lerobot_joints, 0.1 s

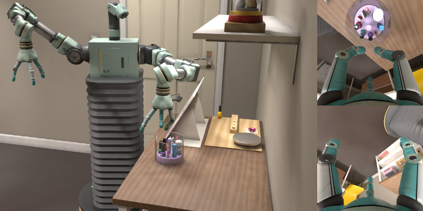R joints -8 129 12 118 -80 88 94, 355 -383 328, 0 0 -100, 0 100 0, 142, tips 0 -82 147, 71 41 147, -71 41 147. L joints 84 35 -74 71 -141 123 55, 603 265 178, 0 -2 -100, 46 89 -2, 79, tips 0 20 147, 18 -11 147, -88 -51 136. Torso joints 375. Base. Camera 1986 242 730, -95 1 -31, 0 100 1
{"right_j1.pos": -8.1, "right_j2.pos": 128.8, "right_j3.pos": 11.7, "right_j4.pos": 118.2, "right_j5.pos": -80.3, "right_j6.pos": 87.7, "right_j7.pos": 94.4, "right_grip.pos": 100, "right_thumb_x.pos": 0.0, "right_thumb_y.pos": -81.8, "right_thumb_z.pos": 146.7, "right_index_x.pos": 70.7, "right_index_y.pos": 40.8, "right_index_z.pos": 146.7, "right_middle_x.pos": -70.7, "right_middle_y.pos": 40.8, "right_middle_z.pos": 146.7, "left_j1.pos": 83.6, "left_j2.pos": 34.7, "left_j3.pos": -73.8, "left_j4.pos": 70.7, "left_j5.pos": -141.2, "left_j6.pos": 123.4, "left_j7.pos": 54.6, "left_grip.pos": 56, "left_thumb_x.pos": 0.0, "left_thumb_y.pos": 19.8, "left_thumb_z.pos": 146.8, "left_index_x.pos": 18.3, "left_index_y.pos": -10.8, "left_index_z.pos": 146.6, "left_middle_x.pos": -88.0, "left_middle_y.pos": -50.6, "left_middle_z.pos": 135.9, "t1.pos": 375.3, "forward.pos": 0.0, "left.pos": 0.0, "turn_left.pos": 0.0}

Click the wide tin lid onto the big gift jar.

{"right_j1.pos": -8.1, "right_j2.pos": 128.8, "right_j3.pos": 11.7, "right_j4.pos": 118.4, "right_j5.pos": -80.4, "right_j6.pos": 87.5, "right_j7.pos": 94.6, "right_grip.pos": 100, "right_thumb_x.pos": 0.0, "right_thumb_y.pos": -81.8, "right_thumb_z.pos": 146.7, "right_index_x.pos": 70.7, "right_index_y.pos": 40.8, "right_index_z.pos": 146.8, "right_middle_x.pos": -70.7, "right_middle_y.pos": 40.8, "right_middle_z.pos": 146.8, "left_j1.pos": 82.6, "left_j2.pos": 37.7, "left_j3.pos": -72.0, "left_j4.pos": 69.0, "left_j5.pos": -142.7, "left_j6.pos": 124.0, "left_j7.pos": 51.2, "left_grip.pos": 59, "left_thumb_x.pos": 0.0, "left_thumb_y.pos": 50.8, "left_thumb_z.pos": 146.9, "left_index_x.pos": 44.7, "left_index_y.pos": -25.8, "left_index_z.pos": 146.6, "left_middle_x.pos": -47.2, "left_middle_y.pos": -27.0, "left_middle_z.pos": 148.1, "t1.pos": 376.3, "forward.pos": 0.0, "left.pos": 0.0, "turn_left.pos": 0.0}
